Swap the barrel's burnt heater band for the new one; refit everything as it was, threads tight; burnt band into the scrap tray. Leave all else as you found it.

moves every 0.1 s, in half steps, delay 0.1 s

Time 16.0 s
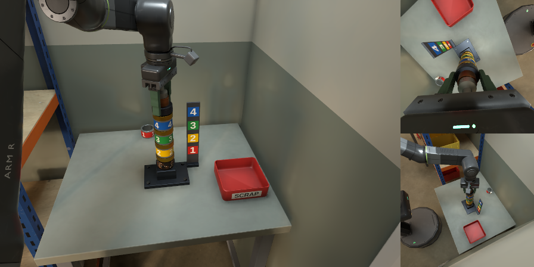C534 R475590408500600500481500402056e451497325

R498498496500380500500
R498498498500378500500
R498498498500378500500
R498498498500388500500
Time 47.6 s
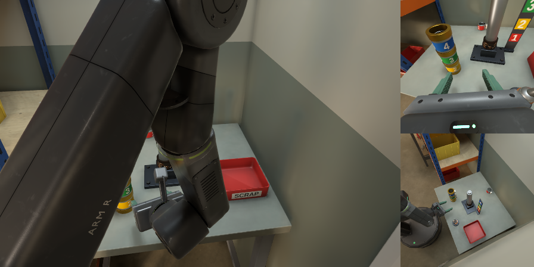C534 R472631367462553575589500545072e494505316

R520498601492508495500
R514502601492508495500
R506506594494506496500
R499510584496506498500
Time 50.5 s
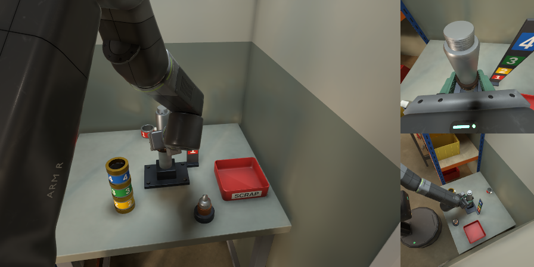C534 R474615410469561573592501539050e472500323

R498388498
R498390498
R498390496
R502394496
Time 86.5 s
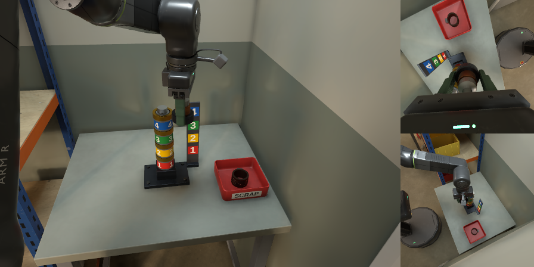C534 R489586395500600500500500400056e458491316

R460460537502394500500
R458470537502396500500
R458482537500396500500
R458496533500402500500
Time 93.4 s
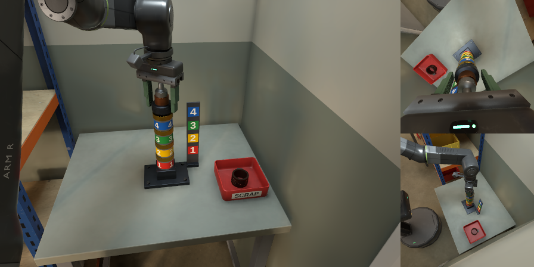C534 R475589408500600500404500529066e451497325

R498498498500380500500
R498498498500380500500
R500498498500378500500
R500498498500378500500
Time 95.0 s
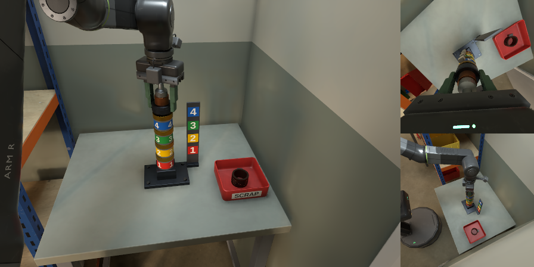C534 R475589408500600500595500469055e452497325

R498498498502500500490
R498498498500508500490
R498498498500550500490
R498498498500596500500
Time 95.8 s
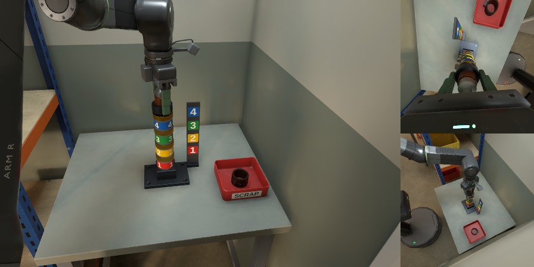C534 R475589408500600500533500406056e451497325

R498498498500622500500
R498498498500622500500
R498498498500622500500
R498498498500620500500
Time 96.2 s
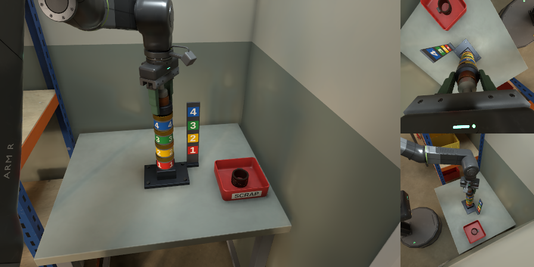C534 R475590408500600500447500415056e451497325

R498498498500620500500
R498498498500622500500
R498498498500622502500
R498498498500620502500
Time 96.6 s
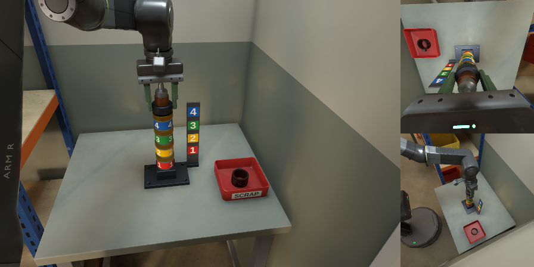C534 R475590408500600500401500488056e451497325

R498498498500620500500
R498498498500622500500
R498498498500622500500
R498498498500622500500
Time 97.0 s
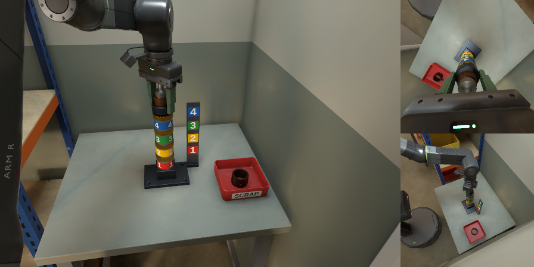C534 R475590408500600500429500570056e451497325

R498498498500622500500
R498498498500620500500
R498498498500620500500
R498498498500622500500
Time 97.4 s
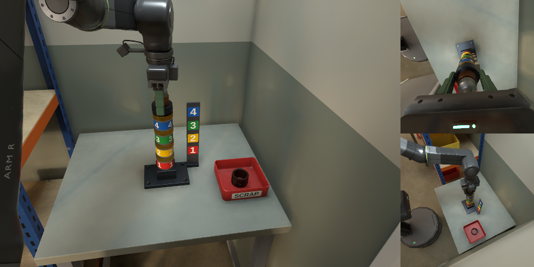C534 R475590408500600500510500599056e451497325

R498498498500622500500
R498498498500620500500
R498498498500620500500
R498498498500614500500
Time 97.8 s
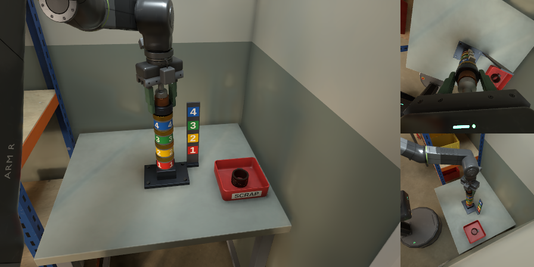C534 R475590408500600500584500554056e451497325

R498498498500572500500
R498498498500526500500
hold
hold
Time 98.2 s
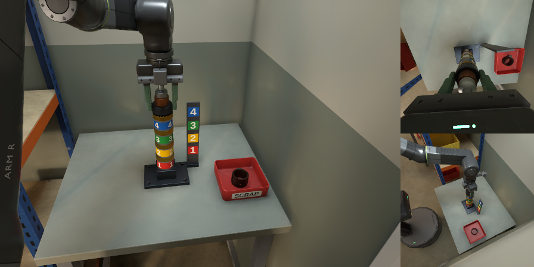C534 R475590408500600500599500514056e451497325

R498498498500500500511
hold
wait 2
R500498498500492500500
R500498498500450500500
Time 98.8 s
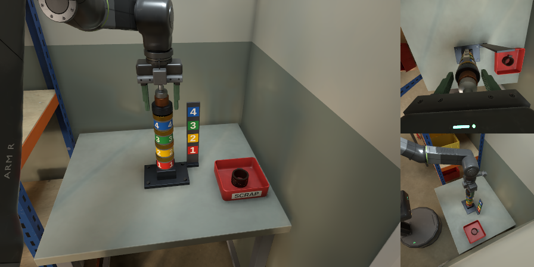C534 R475590408500600500599500514067e451497325

R500498496500406500500
R500498496500384500500
R500498498502380500500
R500498498502378500500
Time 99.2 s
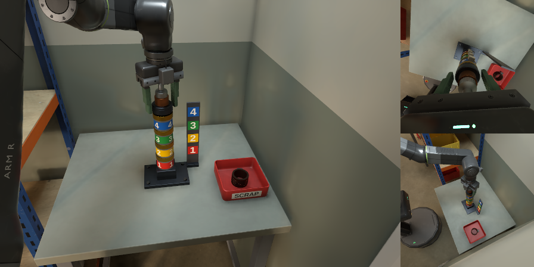C534 R475590408500600500576500565067e451497325

R498498498500378500500
R498498498500378500500
R500498498500380500500
R500496498500380500500
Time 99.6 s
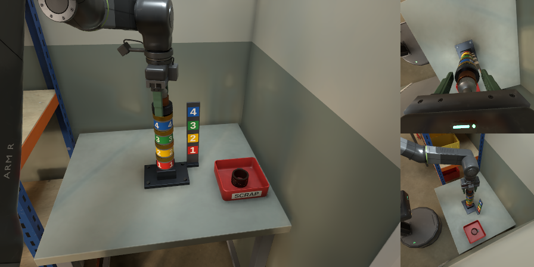C534 R475590408500600500496500600067e451497325

R500496498500378500500
R498498498500378500500
R500500498500380500500
R500498498500380500500
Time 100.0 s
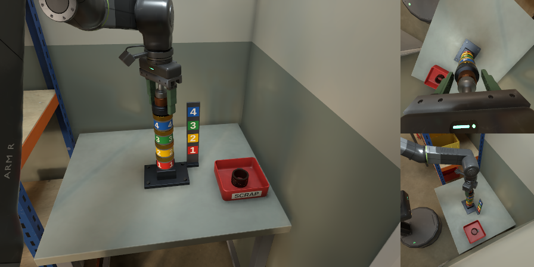C534 R475589408500600500419500559067e451497325

R500498498502378500500
R498498496502378500500
R498498496500380500500
R500498498500380498500
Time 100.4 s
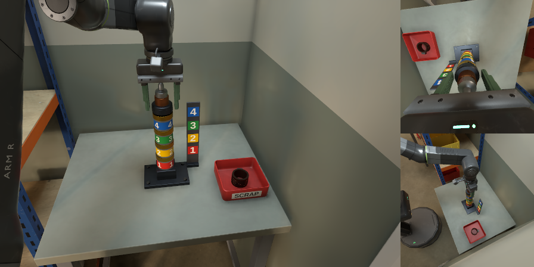C534 R475590408500600500404500474067e451497325

R500498500500378500500
R498496498500378500500
R500498498502380500500
R500498496502380500500
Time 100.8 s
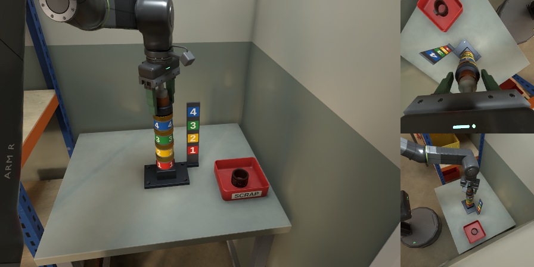C534 R475589408500600500460500408067e451497325

R500498498500380500500
R498498498500378500500
R498498498500378500500
R500498496502378500500
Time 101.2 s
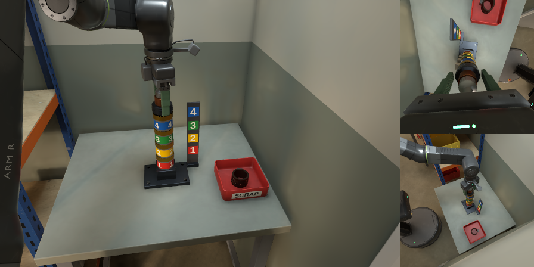C534 R475589408500600500547500412067e451497325

R500498498502388500460
R500498498500430500460
R498498498500474500460
hold
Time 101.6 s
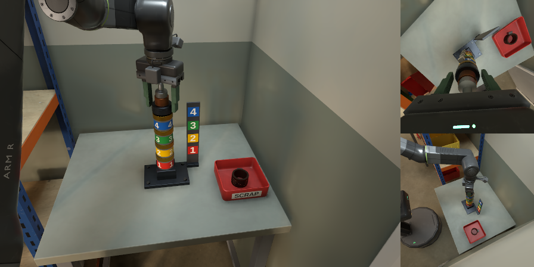C534 R475589408500600500594500467067e451497325

R500498498500500500460
R498498498500500500490
R498498498500508500490
R498498498500550500490
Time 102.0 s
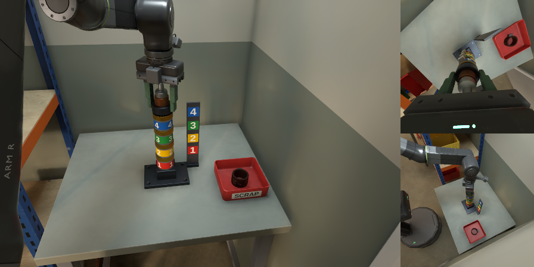C534 R475589408500600500595500469055e451497325

R498498498500594500500
R498498498500616500500
R498498498500622500500
R498498498500622500500
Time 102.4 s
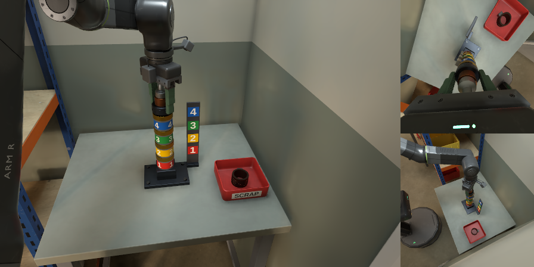C534 R475589408500600500563500422055e451497325

R498498498500620500500
R498498498500620500500
R498498498500622500500
R498496498500622500500
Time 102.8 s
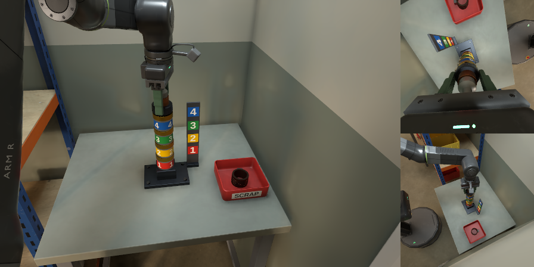C534 R475589408500600500478500402055e451497325

R498496498500622500500
R498496498500620500500
R498496498500620500500
R498496498500622500500
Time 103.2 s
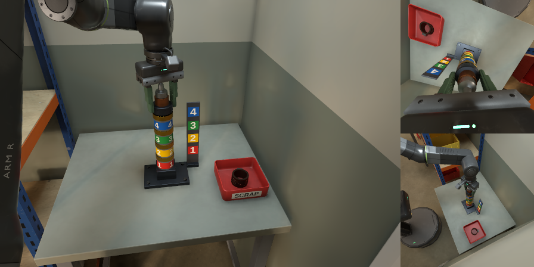C534 R475590408500600500410500456055e451497324

R498496498500622502500
R498496498500620502500
R498496498500620502500
R498496498500622502500
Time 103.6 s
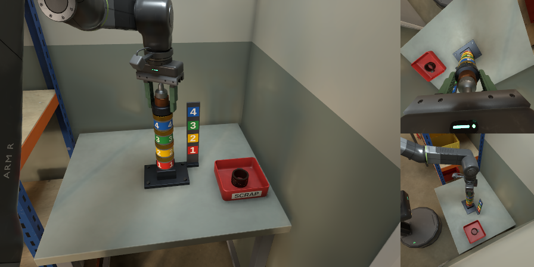C534 R475590408500600500410500543055e451497325

R498496498500622502500
R498496498500622502500
R498496498500622500500
R498496498500620500500
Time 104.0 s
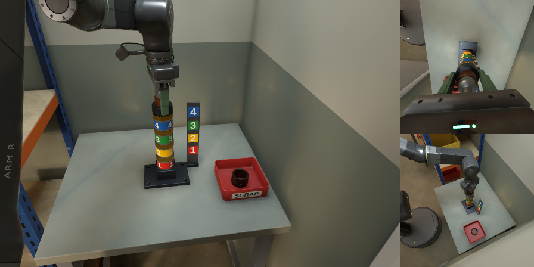C534 R475590408500600500477500597055e451497325

R498496498500620500500
R498496498500622500500
R498496498500622500500
R498496498500620500500
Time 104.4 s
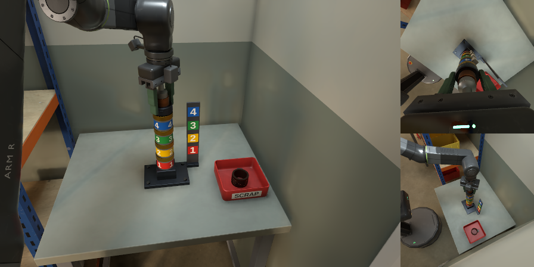C534 R475590408500600500562500579056e451497325

R498496498500612500500
R498496498500572500500
hold
R498496498500504500500
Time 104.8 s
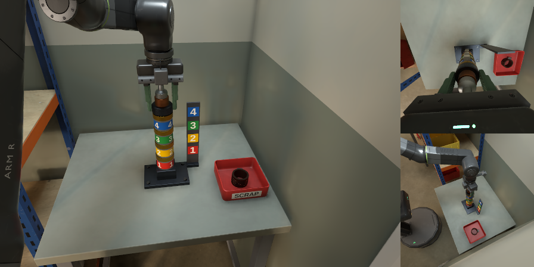C534 R475590408500600500599500516055e451497325

hold
R498496498500500500511
hold
hold
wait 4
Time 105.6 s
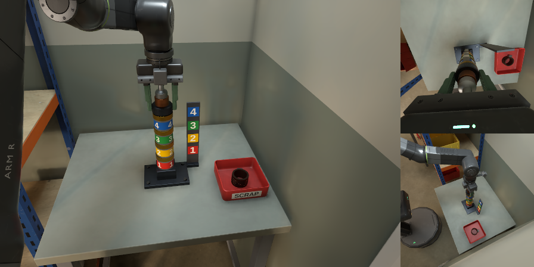C534 R475590408500600500599500514055e451497325

hold
R500500498500492500500
R500498498500450500500
R500498498500406500500
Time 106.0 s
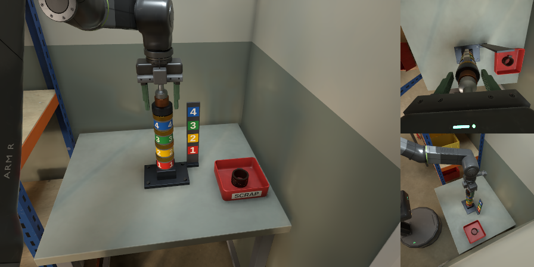C534 R475589408500600500599500516066e451497325

R500498496502384500500
R500500496502380500500
R500498498500378500500
R498498500500378500500
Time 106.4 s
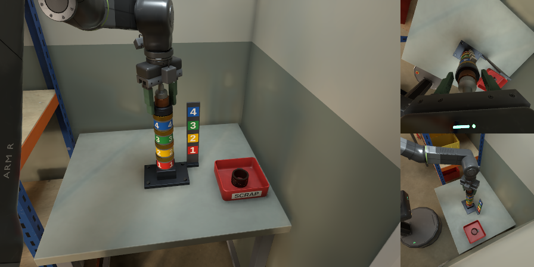C534 R475590408500600500559500581066e451497325

R498498498500380500500
R500498496500380500500
R500498498500378500500
R500498498502378500500
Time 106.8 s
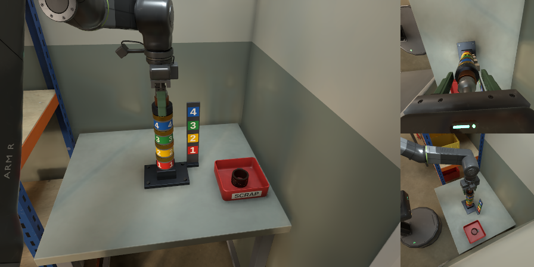C534 R475589408500600500474500597066e451497325

R498498498502380500500
R498498498500380500500
R500498498500378498500
R500498498500378498500
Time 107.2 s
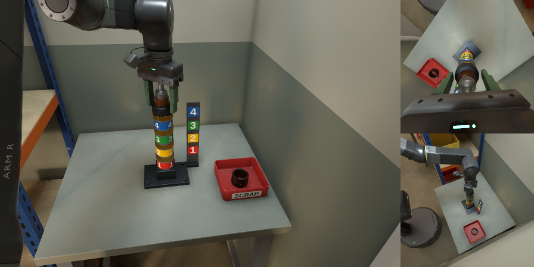C534 R475589408499600500408499540066e451497325

R498498496500380500500
R498498498500380500500
R500498498500378500500
R500498498500378500500
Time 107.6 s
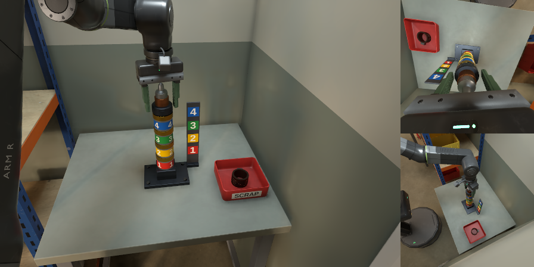C534 R475589408500600500412500453066e451497325

R500500498500380500500
R500498498500380500500
R500498498502378500500
R498498498502378500500
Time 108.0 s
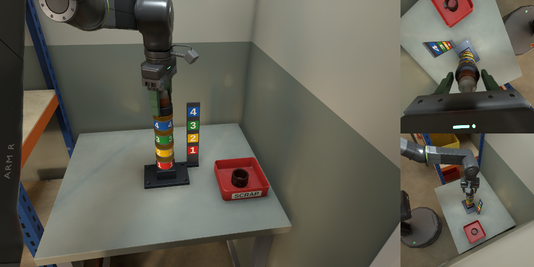C534 R475589408500600500481500402066e451497325

R498498496500380500500
R500498498500380500500
R500498498500378500500
R500498498502386500460
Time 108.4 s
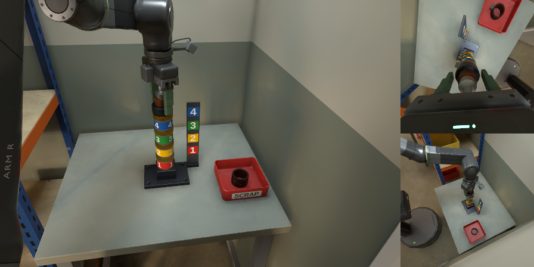C534 R475589408500600500565500424066e451497325

R498498498502428500460
R500498498500474500460
hold
R498498498500500500490
